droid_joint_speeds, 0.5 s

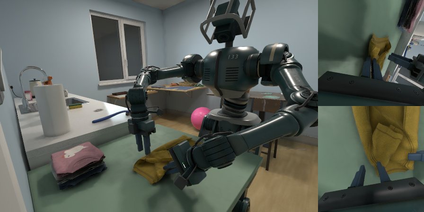R joints 86 13 -101 59 96 -76 44, 575 -75 886, -1 6 -100, -1 100 6, 34. L joints 65 25 -77 55 -56 60 8, 577 55 863, 0 -79 -61, 0 -61 79, 4. Torso joints 403. Base. Camera 897 369 1182, -66 -71 -23, -72 69 -5

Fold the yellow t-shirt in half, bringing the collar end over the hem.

[0.00, -0.07, -0.08, -0.07, 0.06, 0.06, -0.01, 0.69, 0.00, 0.00, 0.00, 0.01, 0.00, 0.00, 0.01, 0.96, -0.002, 0.000, 0.000, 0.000]
